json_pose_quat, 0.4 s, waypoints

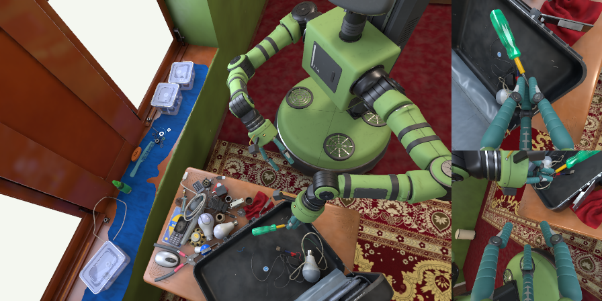R 426 220 196, -19 80 -56, 97 5 -25, 55. L 503 393 108, 47 9 -88, -27 -93 -24, 8. Camera 624 505 1042, -5 -44 -89, -88 44 -17
{"right": {"position": [0.426, 0.220, 0.196], "rotation": [0.408, -0.648, -0.601, -0.229], "gripper": 0.055}, "left": {"position": [0.503, 0.393, 0.108], "rotation": [0.087, -0.956, 0.163, -0.230], "gripper": 0.008}}

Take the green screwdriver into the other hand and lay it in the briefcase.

{"right": {"position": [0.426, 0.219, 0.196], "rotation": [0.408, -0.649, -0.600, -0.229]}, "left": {"position": [0.545, 0.390, 0.078], "rotation": [0.108, -0.974, 0.015, -0.198], "gripper": 0.000}}
